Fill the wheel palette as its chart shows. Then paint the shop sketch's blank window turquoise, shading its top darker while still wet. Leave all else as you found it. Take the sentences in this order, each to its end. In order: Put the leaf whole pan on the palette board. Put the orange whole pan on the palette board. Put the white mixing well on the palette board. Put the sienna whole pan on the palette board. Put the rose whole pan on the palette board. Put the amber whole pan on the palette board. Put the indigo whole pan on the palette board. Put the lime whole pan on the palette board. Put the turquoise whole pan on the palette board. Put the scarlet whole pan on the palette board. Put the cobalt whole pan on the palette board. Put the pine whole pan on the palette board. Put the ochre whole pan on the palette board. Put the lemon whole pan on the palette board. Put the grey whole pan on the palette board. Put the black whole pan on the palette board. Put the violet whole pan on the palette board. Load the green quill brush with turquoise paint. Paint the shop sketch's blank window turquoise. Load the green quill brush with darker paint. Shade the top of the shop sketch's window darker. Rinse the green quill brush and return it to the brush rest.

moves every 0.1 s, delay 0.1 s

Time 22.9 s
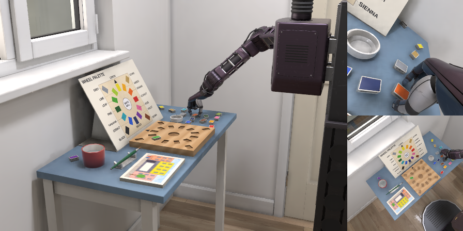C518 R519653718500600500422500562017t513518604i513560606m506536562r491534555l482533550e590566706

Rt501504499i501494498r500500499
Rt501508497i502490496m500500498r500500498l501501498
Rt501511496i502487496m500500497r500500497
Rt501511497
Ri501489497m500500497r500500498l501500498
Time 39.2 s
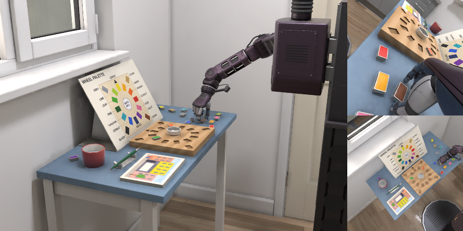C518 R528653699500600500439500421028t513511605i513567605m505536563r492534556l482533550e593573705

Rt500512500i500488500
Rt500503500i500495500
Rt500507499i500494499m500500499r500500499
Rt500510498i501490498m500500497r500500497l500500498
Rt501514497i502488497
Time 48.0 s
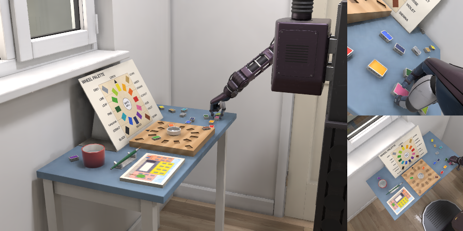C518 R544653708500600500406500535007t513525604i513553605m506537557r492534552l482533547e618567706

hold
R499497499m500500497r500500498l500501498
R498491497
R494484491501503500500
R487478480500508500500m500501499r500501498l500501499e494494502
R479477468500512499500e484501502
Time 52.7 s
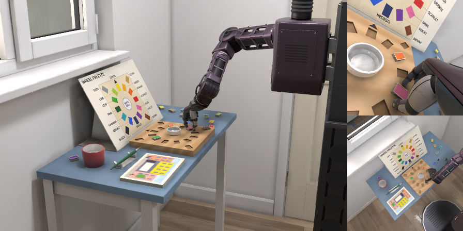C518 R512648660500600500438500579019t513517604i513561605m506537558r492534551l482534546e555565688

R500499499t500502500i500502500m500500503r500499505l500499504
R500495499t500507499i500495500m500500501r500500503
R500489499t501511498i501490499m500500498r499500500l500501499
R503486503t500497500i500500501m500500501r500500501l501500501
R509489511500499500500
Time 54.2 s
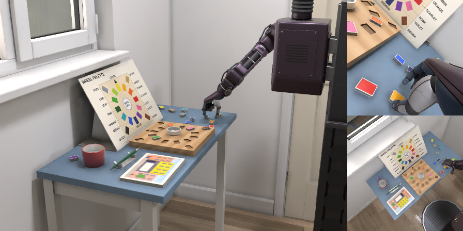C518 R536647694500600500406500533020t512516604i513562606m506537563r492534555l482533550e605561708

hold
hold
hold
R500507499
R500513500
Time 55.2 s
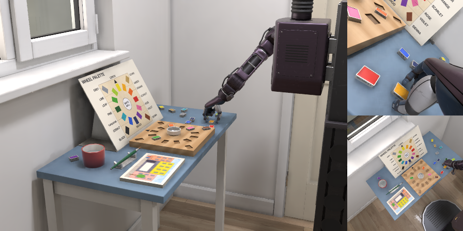C518 R537653695500600500405500530020t512516604i513562606m506537563r492534555l482533550e606564708

Rt500506500i500493499
Rt500512500i500487500
Rt500508500i500492500
Rt500505499i500495499m500500499r500500499
Rt501509498i501492497m500500497r500500498l501500498
Rt501511497i502489496r500500497
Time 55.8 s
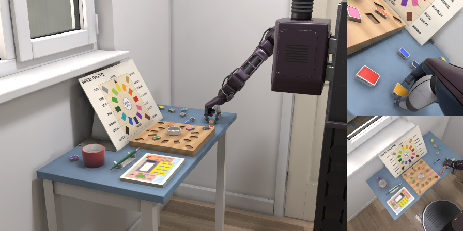C518 R537653695500600500405500530009t512524605i513554606m506537563r492534555l482533550e606565708

Rm500500497
Rt501512497i502489497m500500497r500500498l500500498
Rr500500498
Rm500500497r500500498l500500498
Rr500500498l501501498
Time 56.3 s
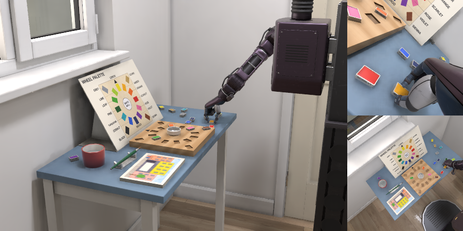C518 R537653695500600500405500530007t513525604i513553605m506537558r492534552l482533547e606565708

hold
Rm500500498r500500498l500501498
hold
R499499500
Rm500501498r499501499l500501499
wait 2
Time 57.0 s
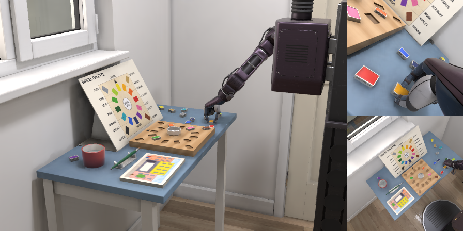C518 R537653695500600500405500530007t513525604i513553605m506537554r492534548l482534543e606564708

R496495497501499500500
R491490494501497500500r500501499
R483486489500491500500
R473484485500484500500e482494500
R462483479500480500500e471492499
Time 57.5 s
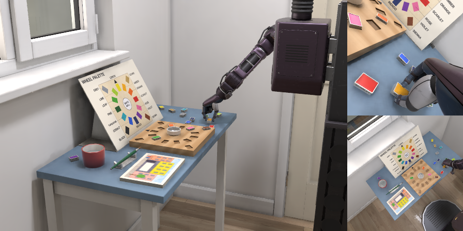C518 R533650693500600500403500525007t513525604i513553605m506538553r491535547l482535543e604563708

R454484474500479500500e459493496
R450485471500479500500e452490493
R449487470500479500500e449489489
R449490470500479500500e446488484
R450493470500479500500e443489478
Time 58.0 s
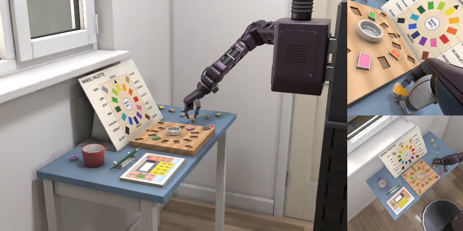C518 R514644682500600500400500493007t513525604i513553605m506538553r492535547l482535543e584559705

R454495474500481500500e449492476
R458497477501483501500e462501478
R463501479501483501500e476524483
R469505481500481500500e485537485
R478509485499481500500
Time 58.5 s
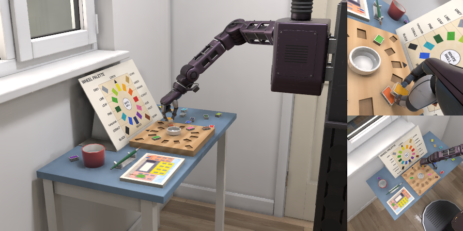C518 R489641668500600501409501459007t513526604i513553605m506538553r492535547l482535543e562559694

R486511490499483501500
R494509495500488501500
R498504498
hold
hold
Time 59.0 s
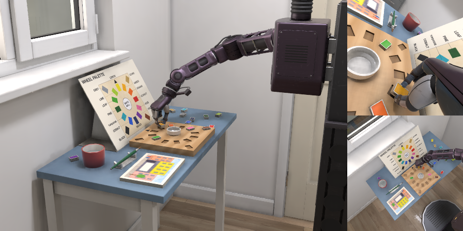C518 R483646664500600500421500438007t513526604i513553605m506538553r492535547l482535543e558572689

R501500499
R501501498500502500500
R502502498500503500500t502511497r500501500
R501503498
R501505499
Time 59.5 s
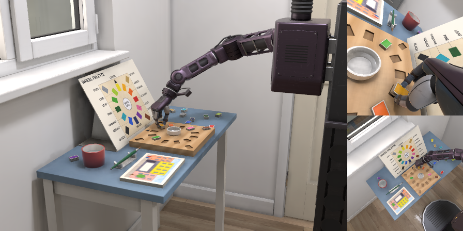C518 R483646663500600500420500440007t513526604i513553605m506538553r492535547l482535543e558572689

R501505499500501500500
R501503499
hold
hold
Rt501508498i500493498
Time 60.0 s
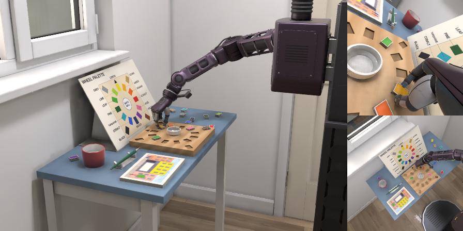C518 R483648663500600500419500441007t513525604i513553605m506538553r492536547l482535543e558573688

Rt500502499i500498499
R500500499t500499500i500501500
Rt500497500i500503500
Rt500495500i500506500
Rt500493500i500507500m500499504r500499504l500500502
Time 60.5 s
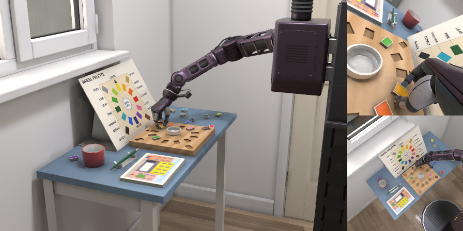C518 R483648663500600500419500441011t513523604i513555605m506538553r492536547l482535543e558573688

Rt500493500i500507500m500498506r500499503l500499503
Ri500506500m500499507r500497504l501498505
Rt500496500m499500505r500499504l500499503
Rt500498500m499501504r500499504l500500502
R501498499t500505500i500497500l500499502
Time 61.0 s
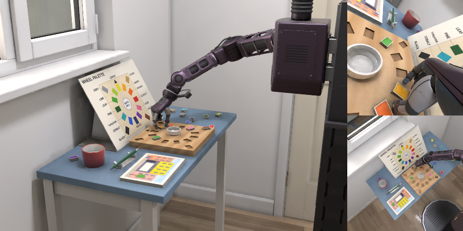C518 R483648663500600500419500441021t512516604i513563605m505536561r492534553l482534548e558573688

R501492499t501511499i501492499m500500499r500501500l500499501
R501485500t501513498i501488498m500500497r500500497l500500498
R506483505500501500500t500496500i499502500m500500501r500500501l500500501
R513485514500504500500i499506501m500500502
R523491528500512500500t499491501r500500502l500500501e522480520
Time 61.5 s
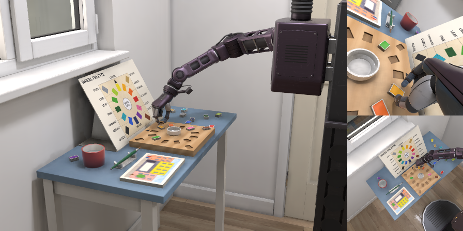C518 R484643665500600500419500442012t513523604i513557604m505537561r492534554l482533548e559570690

R532496538501519500500r500500501l500500501
R538501543500523500500
R539504544500524500500e537488520
R538507544500525500500e542501518
R536508542500525500500
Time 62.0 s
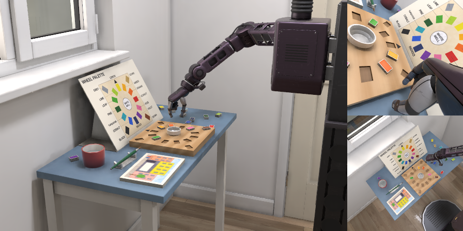C518 R500643685500600500404500473020t512516604i513562605m505537562r492533555l482533550e574561701

R534509540500525500500
R530508536500524500500
R523507527500520500500
R516505518500516500500
R508502509500509500500
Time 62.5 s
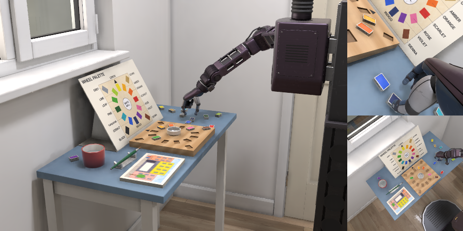C518 R514646702500600500400500508020t512516604i513562605m505537562r492533555l482533550e592565706

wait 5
R500500498
hold
hold
hold
R501506499
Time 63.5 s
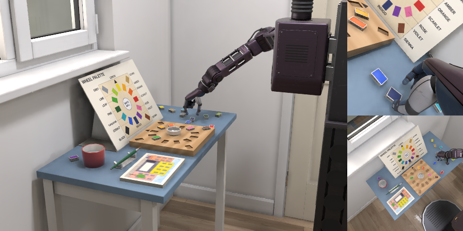C518 R516647704500600500401500516020t512516604i513562605m505537562r492533555l482533550e594566707

R501512499
R501515499
R501512499
R501508499
hold
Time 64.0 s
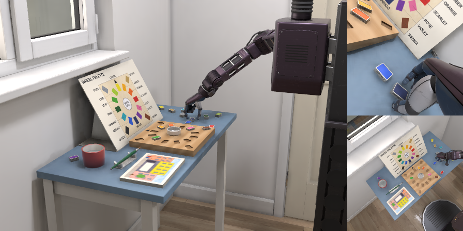C518 R516652704500600500401500516020t512516604i513562605m505537562r492533555l482533550e593569706

hold
Rt500506500i500495500
Rt500512500i500489500
Rt500512500i500489500
Rt500502500i500498500l501500500
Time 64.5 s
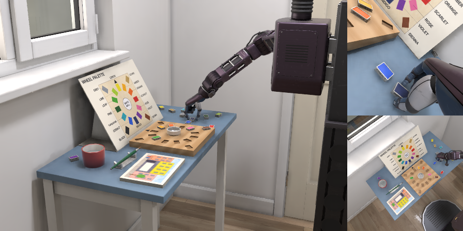C518 R516653704500600500401500516013t512521604i513558605m505537562r492533555l482533550e593570706

Rt501505498i501494498m500500498r500501499l501500499
Rt501510496i501490496m500500497r500500497l501500498
Ri501490497
Rt501511497i501490497m500500497l501500498
Rr500500498l500500498
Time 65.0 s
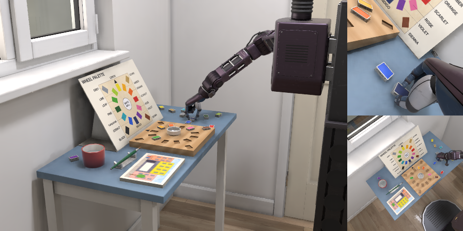C518 R516653704500600500401500516007t513525604i513553605m505537560r492534553l483533548e593570706

Rm500500497r500500498
Rr500500498l500500498
hold
R500495498m500500498r500500498l500501498
R500488498501498500500
R500477494501492500500
R500467488500482499500i502490497m500500498r500501498l500501499
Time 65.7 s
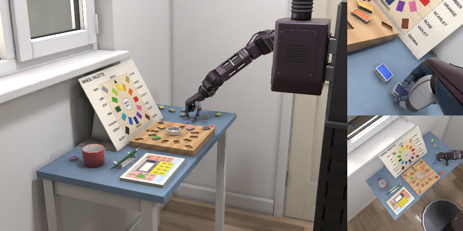C518 R516651704500600500401500515007t513526604i513553605m505537555r492533549l482534545e594569706

R500463474500475499500e498466504
R498464456500471500500e495472502
R499472441500470500500e492482500
R499484432499470500500m500501499r499501499l500501499e485489498
R499496428499470500500
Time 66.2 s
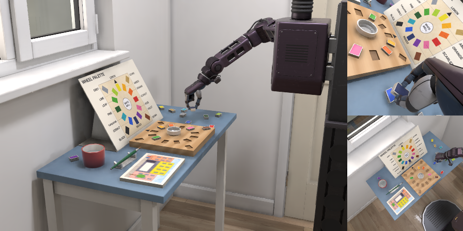C518 R516636689500600501403500475007t513526604i513554605m505537553r492534548l482535544e593556707

R499505427499470499500
R499512430500471499500
R499516433500471500500
R499516442499471500500
R500517451499470500500
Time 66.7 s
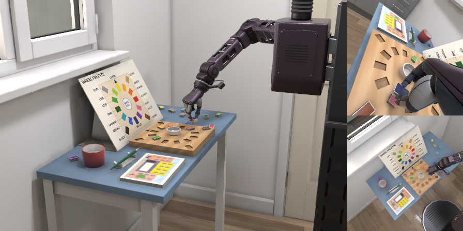C518 R516638655500600501427501432007t513526604i513554605m505538552r491535547l482536543e577558703

R500515465500473500500
R500513476500478500500
R500509486500484501500
hold
R501501498
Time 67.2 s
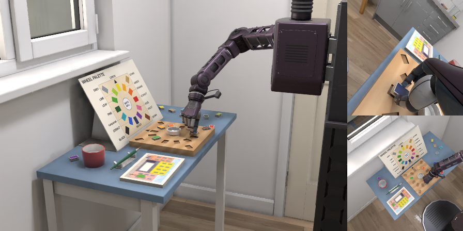C518 R515645639500600500461500408007t513526604i513554605m505538552r491535547l482536543e566566696

R501500499500500500500
hold
hold
hold
R500500500500501500500e499497500
R500501501500502500500
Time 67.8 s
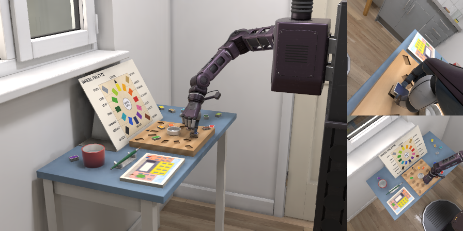C518 R516646639500600500463500407007t513526604i513554605m505538552r491535547l482536543e566567696

R500503500500502500500
R500505500
R501505499
hold
hold
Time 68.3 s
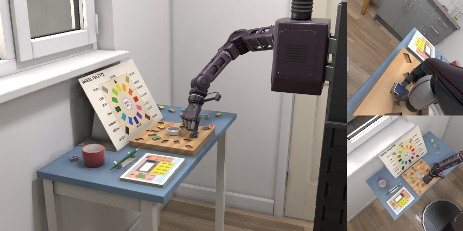C518 R516648639500600500461500408007t513526604i513554605m505538552r491535547l482536543e566567695

R500500499
hold
Rt501509498i501491497r500501500
Rt500504499i500496499
Rt500499500i500501500r500499500
Rt500498500i500503500r500499500
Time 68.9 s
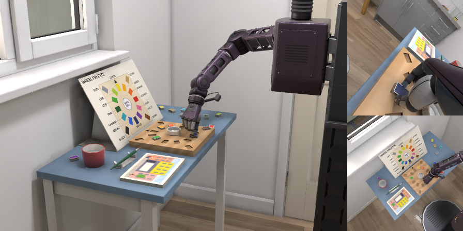C518 R516648639500600500461500408008t513525604i513554605m505538552r491536547l482536543e566568695

Rt500496500i500504500
hold
Rt500496500i500503500m500499502r500500501l500500501
Rm500499505r500499505l500499503
Rt500497500i500502500m500498506r500500504l501498504
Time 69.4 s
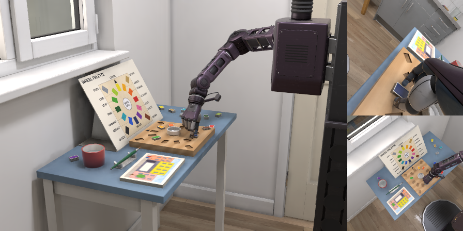C518 R516648639500600500461500408015t512520604i513559605m505537553r491535547l481535543e566568695

Rm500499506r500500503l501498505
R500499499m500500505r500500502
R500494499l500499503
R501487499t500497500i499503500m500501502r500500502
R503484506t500493500i499507500
